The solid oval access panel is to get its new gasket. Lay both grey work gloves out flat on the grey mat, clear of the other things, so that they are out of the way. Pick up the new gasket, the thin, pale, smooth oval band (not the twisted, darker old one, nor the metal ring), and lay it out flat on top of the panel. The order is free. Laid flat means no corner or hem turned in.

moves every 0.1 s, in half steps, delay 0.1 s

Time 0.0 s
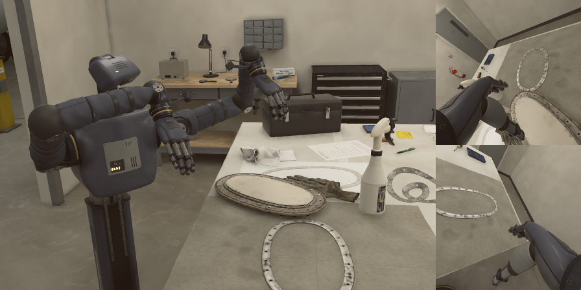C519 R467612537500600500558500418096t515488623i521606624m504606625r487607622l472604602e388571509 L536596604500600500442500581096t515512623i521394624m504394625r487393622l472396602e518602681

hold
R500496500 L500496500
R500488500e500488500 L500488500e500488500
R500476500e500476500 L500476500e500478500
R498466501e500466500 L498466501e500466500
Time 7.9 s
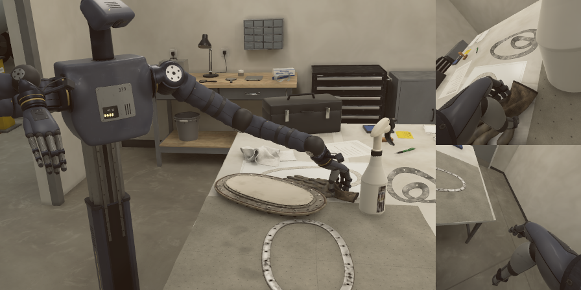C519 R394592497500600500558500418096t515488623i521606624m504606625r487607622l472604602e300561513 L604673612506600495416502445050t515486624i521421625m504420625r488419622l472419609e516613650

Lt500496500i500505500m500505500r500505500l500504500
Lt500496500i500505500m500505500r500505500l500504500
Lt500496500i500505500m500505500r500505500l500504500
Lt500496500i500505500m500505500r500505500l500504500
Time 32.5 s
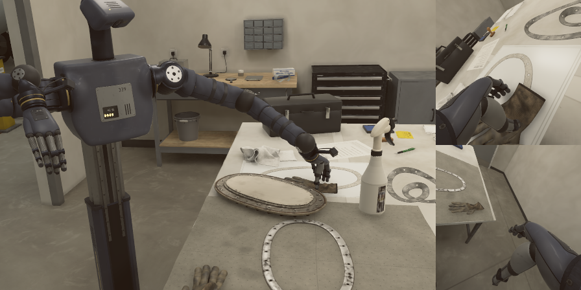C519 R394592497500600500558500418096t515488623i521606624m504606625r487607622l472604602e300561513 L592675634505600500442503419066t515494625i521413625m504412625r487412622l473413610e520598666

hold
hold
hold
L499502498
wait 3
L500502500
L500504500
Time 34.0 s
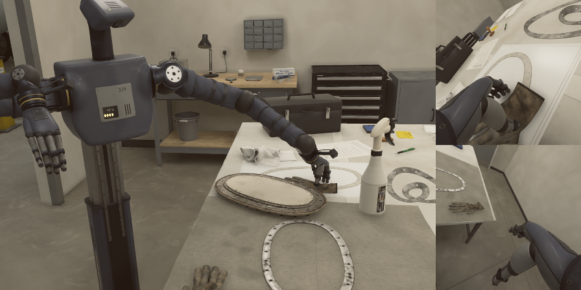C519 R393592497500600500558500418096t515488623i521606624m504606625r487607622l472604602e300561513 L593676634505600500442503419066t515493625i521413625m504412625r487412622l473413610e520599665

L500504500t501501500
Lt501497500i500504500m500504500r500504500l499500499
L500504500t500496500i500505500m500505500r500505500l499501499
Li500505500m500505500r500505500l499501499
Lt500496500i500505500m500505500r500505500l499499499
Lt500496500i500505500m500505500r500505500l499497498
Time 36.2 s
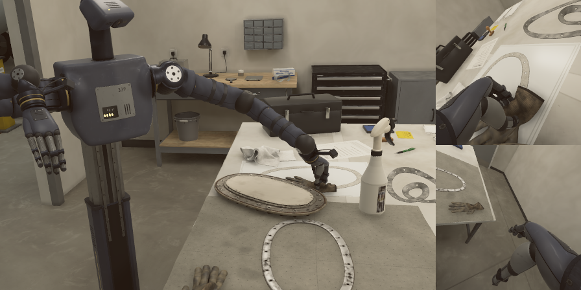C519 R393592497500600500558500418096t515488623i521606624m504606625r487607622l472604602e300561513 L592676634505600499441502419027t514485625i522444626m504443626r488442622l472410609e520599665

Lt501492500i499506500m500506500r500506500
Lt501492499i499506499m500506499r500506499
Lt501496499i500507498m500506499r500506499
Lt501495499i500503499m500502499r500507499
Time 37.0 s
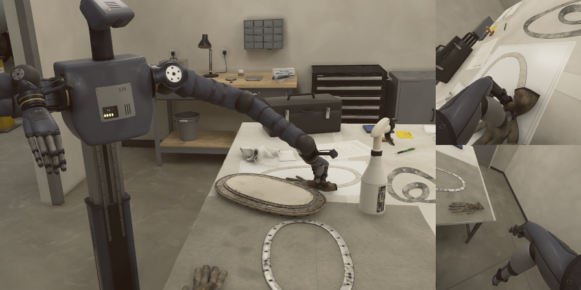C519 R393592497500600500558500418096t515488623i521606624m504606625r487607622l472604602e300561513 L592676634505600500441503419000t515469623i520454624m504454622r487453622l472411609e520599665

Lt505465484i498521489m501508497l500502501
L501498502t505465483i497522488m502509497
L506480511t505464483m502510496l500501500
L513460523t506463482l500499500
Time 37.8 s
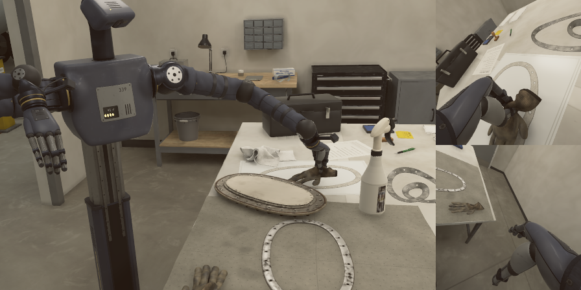C519 R394592497500600500558500418096t515488623i521606624m504606625r487607622l472604602e300561513 L593658643506600500442503419000t515467623i521453625m504455624r488453622l472413610e520584675

L482446520501500502500
L492482507
hold
hold
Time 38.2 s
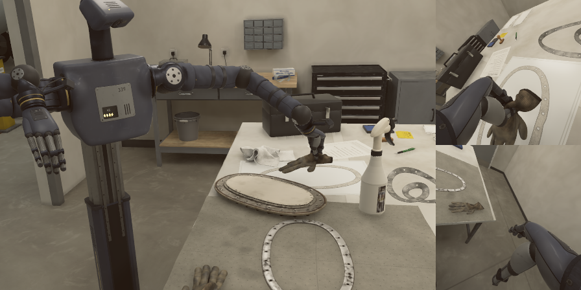C519 R393592497500600500558500418096t515488623i521606624m504606625r487607622l472604602e300561513 L591651645505600500441503419000t515467623i521453625m504455624r488453622l472412610e520576679

hold
hold
L497498499
hold
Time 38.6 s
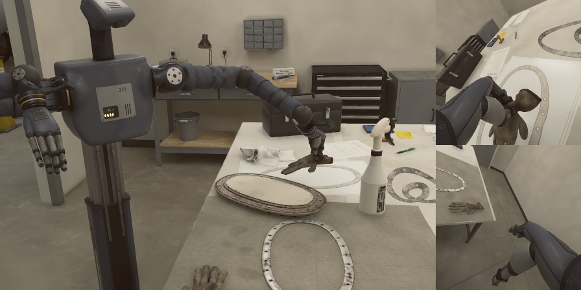C519 R393592497500600500558500418096t515488623i521606624m504606625r487607622l472604602e300561513 L591651645505600500442503419000t515467623i521453625m504455624r488453622l472412610e520576679

hold
hold
hold
hold
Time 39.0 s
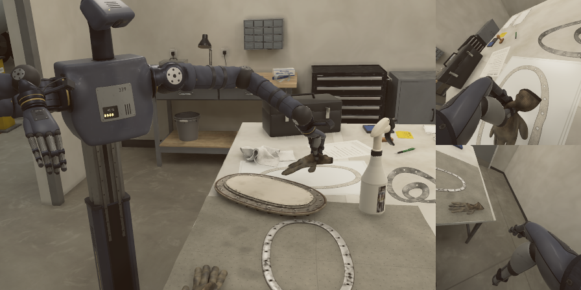C519 R394592497500600500558500418096t515488623i521606624m504606625r487607622l472604602e300561513 L591652645505600500442503419000t515467623i521453625m504455624r488453622l472412610e520576679

hold
hold
hold
hold
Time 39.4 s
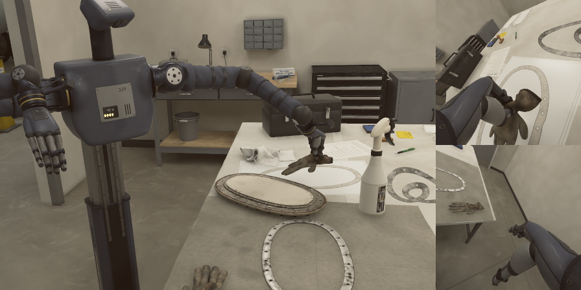C519 R393592497500600500558500418096t515488623i521606624m504606625r487607622l472604602e300561513 L591651645505600500442503419000t515467623i521453625m504455624r488453622l472412610e520576679

hold
hold
hold
hold
L476480477500502500500
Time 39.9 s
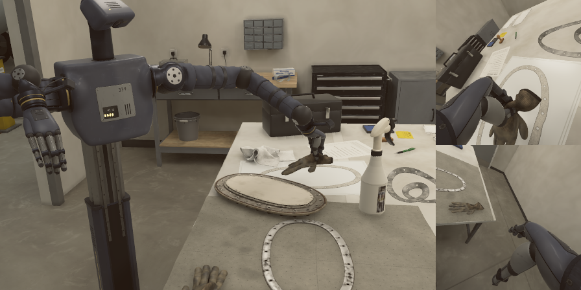C519 R394592497500600500558500418096t515488623i521606624m504606625r487607622l472604602e300561513 L591651645505600500442503419000t515467623i521453625m504455624r488453622l472412610e520576679

L450460452500506500500
L435450439500518500500
L431446434500530500500
L428446433500536500500
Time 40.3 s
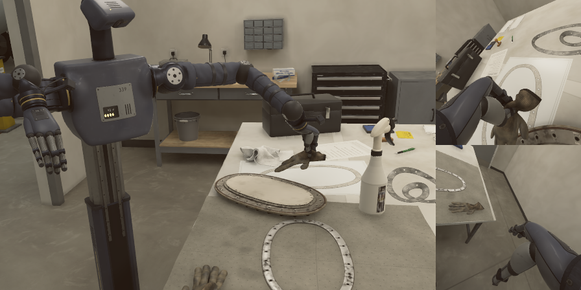C519 R394592497500600500558500418096t515488623i521606624m504606625r487607622l472604602e300561513 L578642633505600500432503427000t515467623i521453625m504455624r488453622l472412610e519569681

L428448433498536501500
L428454431499536503500
L426462427499538503500
L423474424498538501500
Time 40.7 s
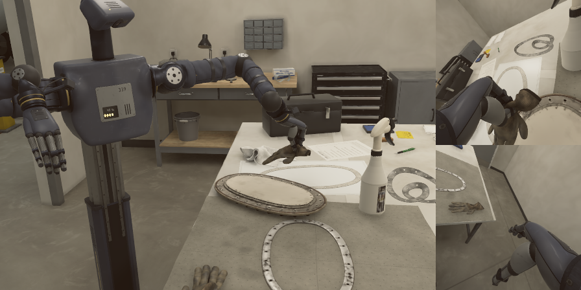C519 R394592497500600500558500418096t515488623i521606624m504606625r487607622l472604602e300561513 L563632617505600498414503448000t515466623i521453625m504455624r488453622l472412610e519565681

L421484425500536500500
L420496423500536500500
L422506422498536501500
L423514424498536501500e510574462
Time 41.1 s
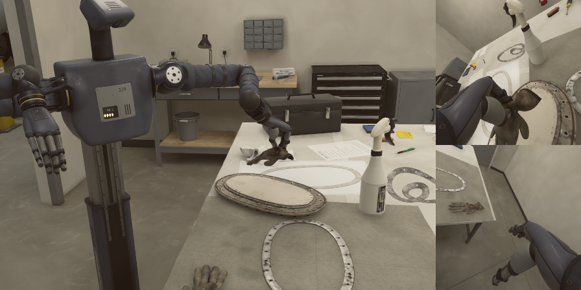C519 R393592497500600500558500418096t515488623i521606624m504606625r487607622l472604602e300561513 L545630600505600496404503473000t515466623i521452625m504455624r488453622l472412610e521578676

L424522426499536503500e507572450
L423524424500536500500
L421524425500536500500
L421524425498538501500
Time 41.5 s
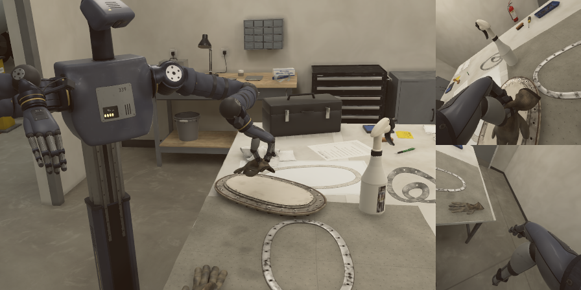C519 R394592497500600500558500418096t515488623i521606624m504606625r487607622l472604602e300561513 L528635584503600495400503500000t516466623i521452625m504455624r488453622l472412610e522595664

L421524425498536501500
L423528424498536501500
L427532423498536501500e488548434
L433538422500532500500
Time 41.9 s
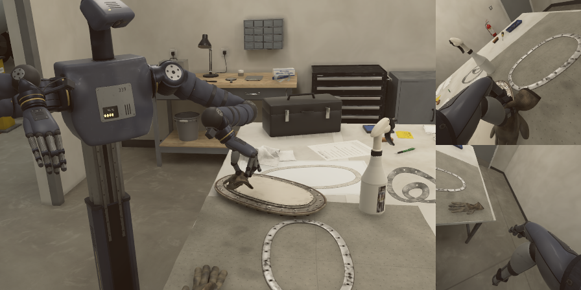C519 R393592497500600500558500418096t515488623i521606624m504606625r487607622l472604602e300561513 L512641567501600494404503528000t516466623i521452625m504455624r488453622l472412610e519608650

L437544423500526500500
L446556422498516501500
L455564425
L464572426
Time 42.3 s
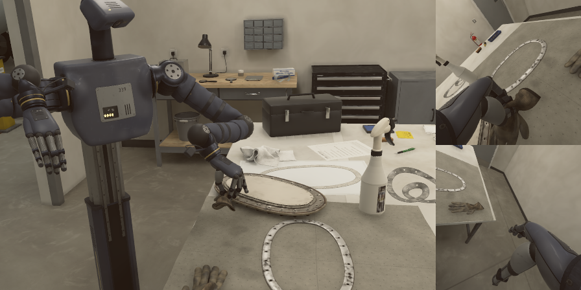C519 R393592497500600500558500418096t515488623i521606624m504606625r487607622l472604602e300561513 L500653550501600494408503540000t516466623i521452625m504455624r488453622l472412610e513619634

L469574426e462534437
L473570431e465526440
L477562438
L484548451
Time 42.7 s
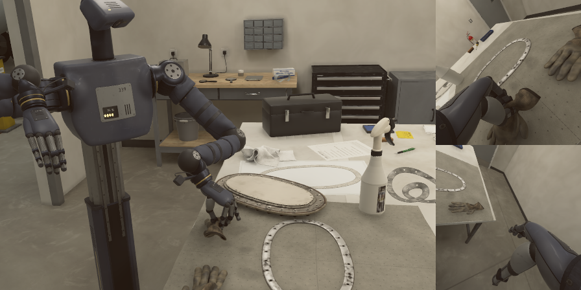C519 R393592497500600500558500418096t515488623i521606624m504606625r487607622l472604602e300561513 L494668534501600494408503540000t516466623i521452625m504455624r488453622l472412610e505626621

L489534464t504464482r500499500
L496518482t502475489i499511494m500499498r500495500l500498499
Lt500501499i500487501m500481502r497476503l501503500
L501500502t499519501i501472501m500471501r499467502l502508500
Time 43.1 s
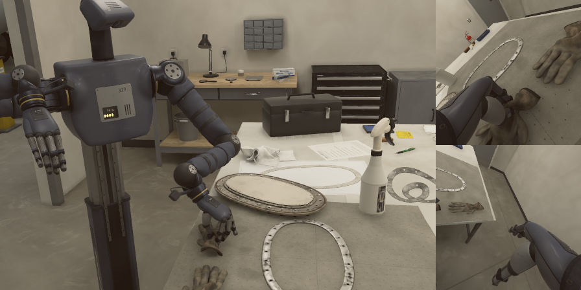C519 R393592497500600500558500418096t515488623i521606624m504606625r487607622l472604602e300561513 L492673529501600493408503539000t516464622i525450625m503450625r487447622l472414610e502628617

Lt499525502i496469500m501469500r499474501l501503499
Lt499526501i496473498r501490498l500500499
Lt500511501i498488499m500490500r501495498l500497499
Lt500501500i500498500m500498500
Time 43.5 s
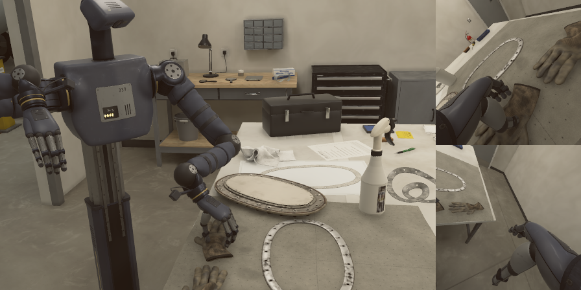C519 R393592497500600500558500418096t515488623i521606624m504606625r487607622l472604602e300561513 L492673529501600493408503539057t515490624i520417624m504420625r487423622l472417610e502628617

hold
Lt500497500
Li500501500
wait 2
L505462507t500508500i500492500m500491500r500491500l500495500
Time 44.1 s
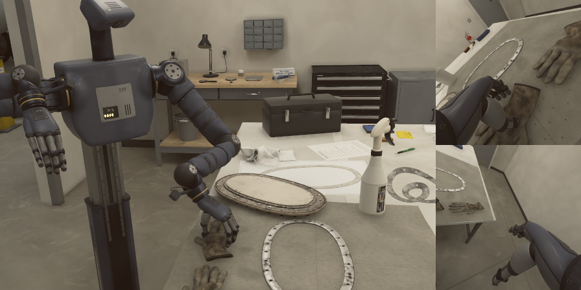C519 R393592497500600500558500418096t515488623i521606624m504606625r487607622l472604602e300561513 L492673529501600493408503539052t515487624i521419625m504420625r487419622l473417610e502628617

L512426515501498502500t500509500l500494500
L524412530498492505500i500493500e531474514
L531416544495484510500l500497499e533474526
L542428557493476515500e531480544
